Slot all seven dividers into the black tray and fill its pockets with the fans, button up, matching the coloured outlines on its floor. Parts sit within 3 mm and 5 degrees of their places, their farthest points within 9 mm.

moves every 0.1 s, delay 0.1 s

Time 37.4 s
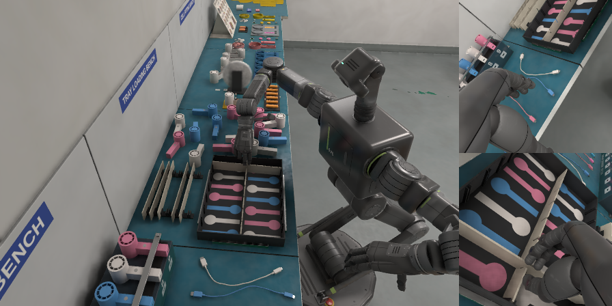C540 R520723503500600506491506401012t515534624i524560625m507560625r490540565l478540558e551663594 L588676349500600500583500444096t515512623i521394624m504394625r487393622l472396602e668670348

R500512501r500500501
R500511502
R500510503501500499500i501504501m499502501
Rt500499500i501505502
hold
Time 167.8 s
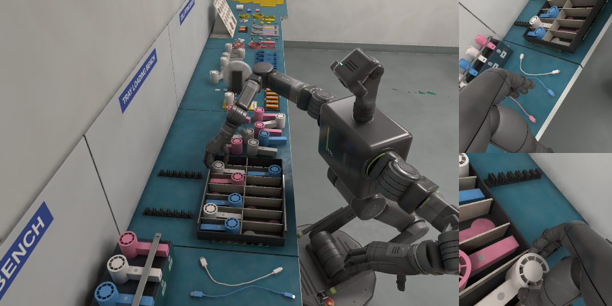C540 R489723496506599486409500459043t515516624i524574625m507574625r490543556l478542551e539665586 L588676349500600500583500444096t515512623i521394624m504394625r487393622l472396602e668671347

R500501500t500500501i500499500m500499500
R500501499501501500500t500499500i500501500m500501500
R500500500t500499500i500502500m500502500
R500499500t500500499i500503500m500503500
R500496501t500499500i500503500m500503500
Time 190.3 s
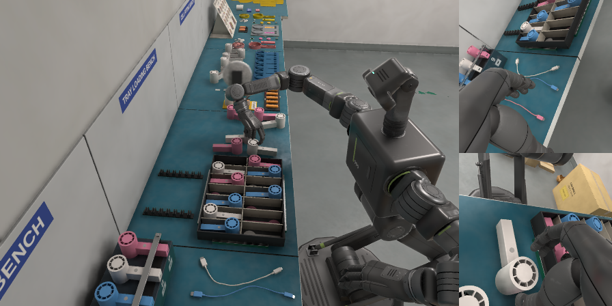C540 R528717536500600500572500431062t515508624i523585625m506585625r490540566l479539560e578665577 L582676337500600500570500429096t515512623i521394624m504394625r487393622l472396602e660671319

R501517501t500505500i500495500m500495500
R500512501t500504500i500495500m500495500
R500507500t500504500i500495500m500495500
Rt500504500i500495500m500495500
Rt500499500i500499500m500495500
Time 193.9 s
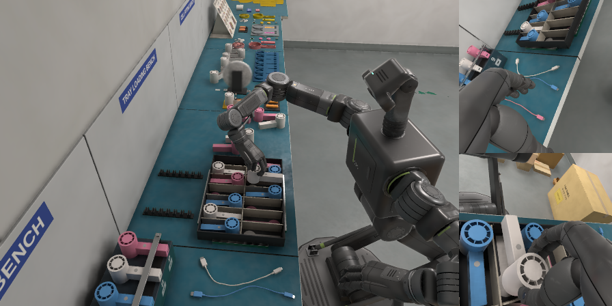C540 R526710478505600506575500434043t515517624i524574626m506574625r490542556l478542551e550659547 L582677336500600500570500429096t515512623i521394624m504394625r487393622l472396602e660671319

R500504501498500501500
R500512501
R500519501
R500522501t503527494i497485497r500501499
R500521501e499508499
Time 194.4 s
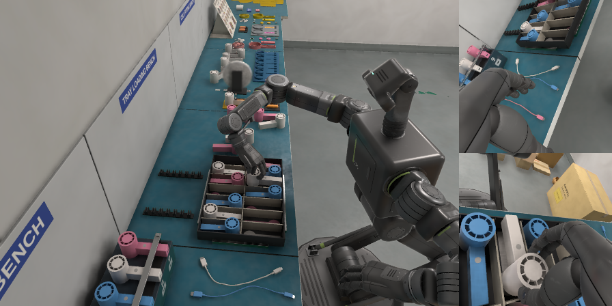C540 R525718477504600505575500434043t515517624i524574626m506574625r490542556l478542551e550663548 L582677336500600500570500429096t515512623i521394624m504394625r487393622l472396602e660671319

R500515501e499503498
R500510501
hold
R501501501
hold
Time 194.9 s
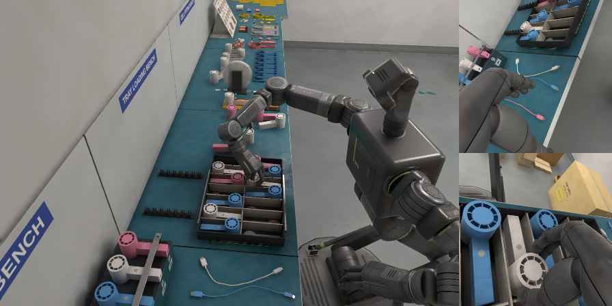C540 R525722477504600505575500434043t516517624i523575626m506574625r490543556l478542551e550664547 L582677336500600500570500429096t515512623i521394624m504394625r487393622l472396602e660671319

hold
R500501501500499500500t501514498i499492499m500494499
R499502500501498500500t500501500i500499500m500499500
Rt500499500i500501500m500501500
Rt500499500i500502500m500502500
R501498501t500499500i500502500m500502500
R501495502t500498500i500503500m500503500
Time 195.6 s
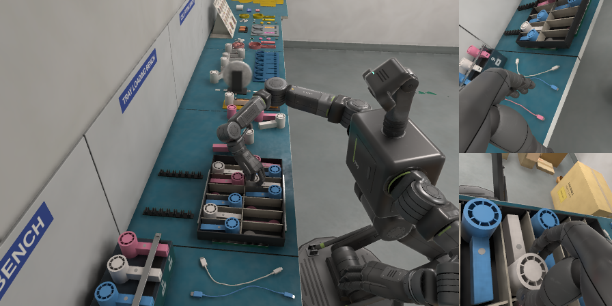C540 R525723477504600506576501435048t516514625i523577626m506576625r490543556l478542551e549664546 L582677336500600500570500429096t515512623i521394624m504394625r487393622l472396602e660671319

R500482503500501500500t500493500i500508500m500508500r500499504l500499503
R499469509500504501500t499494500i500508500m500509500
R496469527500515502500r500498507l501498506
R494480548500527502500r500499504e533490546
R492491563500535502500r500500504l500500503e543495553
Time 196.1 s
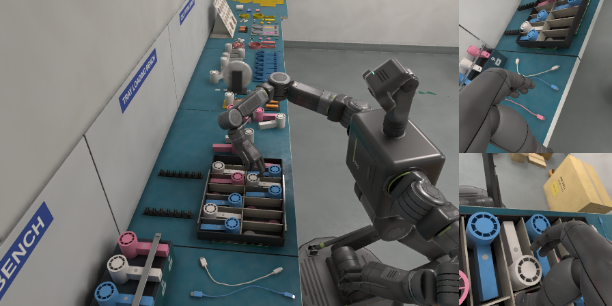C540 R523712490503600505557502418063t515508625i523585626m506586625r490541563l479539557e556660557 L582677336500600500570500429096t515512623i521394624m504394625r487393622l472396602e660671319

R491496567500537502500r500500502l500500502e549500551
R490499569500538502500r500500502l500500502e552504546
R490499568500538502500t500501500r500500502e550505538
R490500567500539502500r500500502e549507532
R490499567501539502500r500499501e547507526
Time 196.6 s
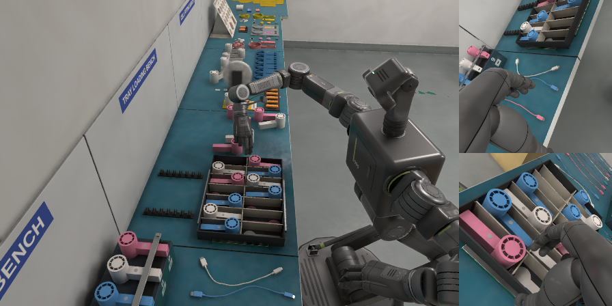C540 R518711521502600503500503400063t515508625i523585626m506586625r490541565l478540559e582661579 L582677336500600500570500429096t515512623i521394624m504394625r487393622l472396602e660671319

R491500568501538502500e544507521
R490499568500538502500e540507516
R490500567500538501500e535507512
R490499566500538501500
R490499566501538501500
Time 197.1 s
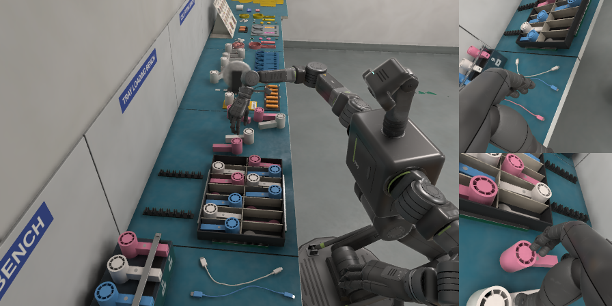C540 R513711555502600501437502423063t515508625i523585626m506586625r490540566l478540559e601665587 L582676337500600500570500429096t515512623i521394624m504394625r487393622l472396602e660671319

R490500567501538501500
R489499566501538502500
R489500567500538502500
R489499567500538501500
R489500565500537501500
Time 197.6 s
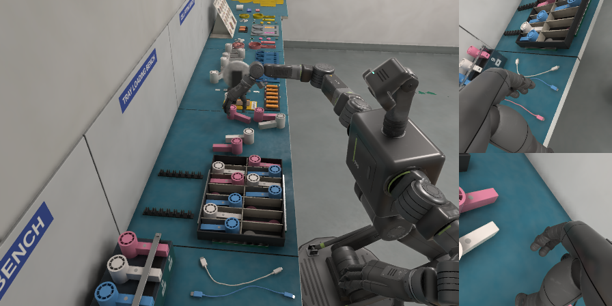C540 R508711593501600500401501486063t515508625i523585626m506586625r490540566l478540559e607667588 L582676337500600500570500429096t515512623i521394624m504394625r487393622l472396602e660671319

R489503561501535501500
R490508553501531500500
R493513534501520500500
R496516515501510500500
R498511503
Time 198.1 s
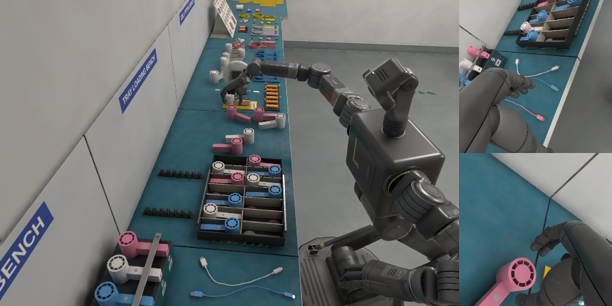C540 R505716612500600500403500523063t515508625i523586626m506586625r490540566l478540559e604667587 L582676337500600500570500429096t515512623i521394624m504394625r487393622l472396602e660671319

hold
hold
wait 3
R499499498
R498499497
hold
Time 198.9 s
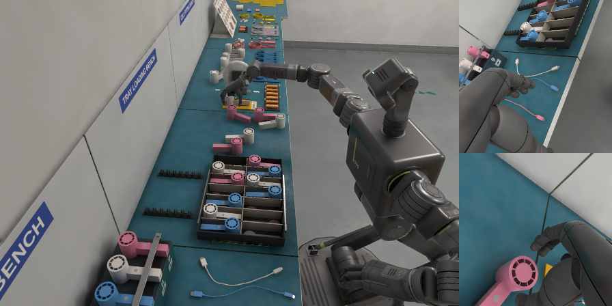C540 R504717611500600500403500523063t515508625i523586626m506586625r490540566l478540559e603667587 L582676337500600500570500429096t515512623i521394624m504394625r487393622l472396602e660671319

hold
hold
R500508500t500502500i500499500m500497500
R500515500t500504500i500497500m500495500
R500517500t500504500m500495500
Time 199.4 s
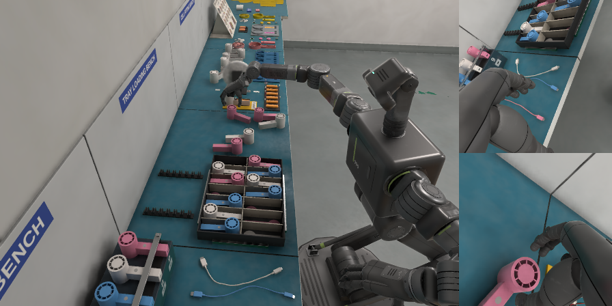C540 R504720611500600500403500523059t515510625i523584626m506583625r490540566l478540559e603667587 L582676337500600500570500429096t515512623i521394624m504394625r487393622l472396602e660671319

R500512500t500504500m500495500
R500507499t500504500i500497500m500495500
Rt500504500i500496500m500495500
Rt500504500m500495500
Rt500504500i500495500m500499500
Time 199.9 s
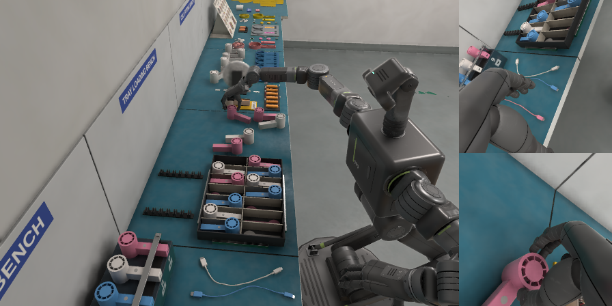C540 R504724611500600500403500523049t515515625i523579626m506576626r490540566l478540559e603667587 L582676337500600500570500429096t515512623i521394624m504394625r487393622l472396602e660671319

Rt500499500i500494500
Ri500494500
Rt500501499i500498499
R500498500t500513499i500496499m500494499r500500499
R500491500t501523496i499492498m500490497r500500497l500500498
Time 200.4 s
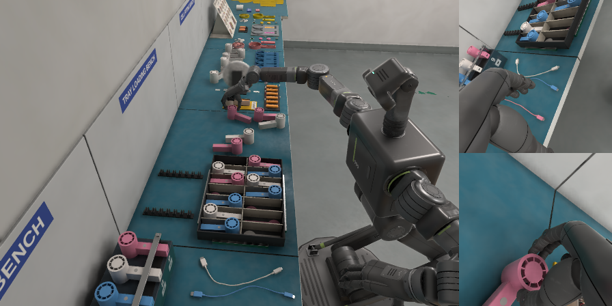C540 R504724611500600500403500523046t515515624i524575625m506576625r490540566l478540559e603667587 L582676337500600500570500429096t515512623i521394624m504394625r487393622l472396602e660671319

R500481500t502528494i499487497m500487496l501500497
R499467499r500500497
R499457496t502527493i499486497m500486496r500500497l501501498
R497455481499499500500r500500497l501500498
R496464464499497499500r500500497l500500498
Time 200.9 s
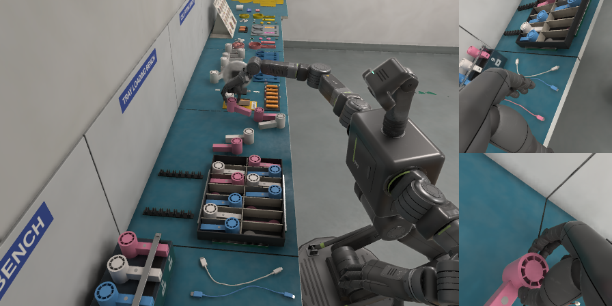C540 R504708609499600500403499523043t515517624i524574625m506575625r490540561l479540555e603666587 L582676337500600500570500429096t515512623i521394624m504394625r487393622l472396602e660671319

R494479448499495499500
R492491437500494500500r500501497l500500498
R491499433499494500500e494496500
R491500431499494499500e489494498
R491499432499494499500r499501499l500501498e485494497
